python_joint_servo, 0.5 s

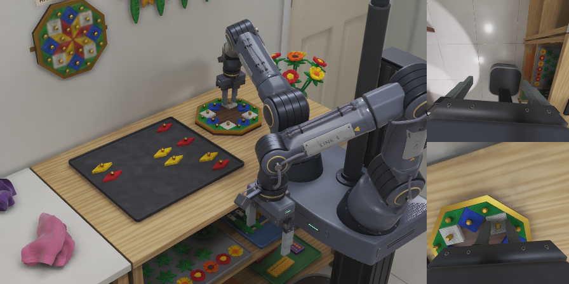R joints 107 52 -13 55 24 52 -30, -156 -754 34, -1 -9 -100, -100 7 0, 31. L joints -16 20 3 102 -22 66 29, 422 140 280, 0 0 -100, 0 -100 0, 110. Torso joints 532. Base. Camera 1109 868 1189, -49 -67 -55, -81 59 0
right.servo_j([1.863, 0.912, -0.221, 0.953, 0.423, 0.912, -0.517])
right.gripper.move(0.031)
left.servo_j([-0.279, 0.356, 0.047, 1.783, -0.382, 1.149, 0.508])
left.gripper.move(0.110)
torso.move(0.532)
base.move(0.000, 0.000, 0.000)

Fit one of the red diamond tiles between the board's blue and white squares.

right.servo_j([1.846, 0.818, -0.227, 1.029, 0.410, 0.929, -0.523])
left.servo_j([-0.277, 0.355, 0.047, 1.784, -0.382, 1.148, 0.506])
